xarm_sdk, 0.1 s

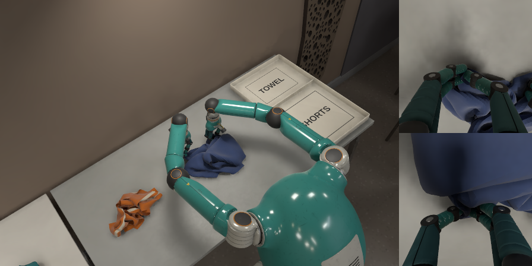R 655 -54 820, 0 0 -100, -16 99 0, 0, tips 0 -7 142, 12 9 144, -12 8 144. L 654 125 841, 1 -1 -100, 20 -98 1, 0, tips 0 4 142, 12 -6 145, -12 -7 144. Base. Camera -383 630 2367, 55 -32 -77, -57 -82 -7
right.set_servo_cartesian([654.8, -53.9, 819.5, 179.8, 0.2, -171.0])
right.set_gripper_position(0)
right.move_thumb(0.0, -6.8, 141.9)
right.move_index(11.5, 9.0, 144.2)
right.move_middle(-11.5, 7.9, 144.1)
left.set_servo_cartesian([653.6, 125.1, 841.0, 179.6, -0.3, 11.7])
left.set_gripper_position(0)
left.move_thumb(0.0, 4.0, 141.8)
left.move_index(11.5, -5.6, 144.6)
left.move_middle(-11.5, -7.3, 144.1)
base.move(0.0, 0.0, 0.0)

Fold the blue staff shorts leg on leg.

right.set_servo_cartesian([656.9, -58.2, 837.5, 180.0, 1.8, -171.6])
right.move_thumb(0.0, 11.1, 131.8)
right.move_index(11.5, -6.5, 137.8)
right.move_middle(-11.5, -6.9, 137.1)
left.set_servo_cartesian([656.2, 125.7, 857.0, 179.6, -1.6, 11.2])
left.move_thumb(0.0, -13.2, 131.5)
left.move_index(11.5, 9.4, 137.3)
left.move_middle(-11.5, 7.6, 136.9)
base.move(0.0, 0.1, 0.0)
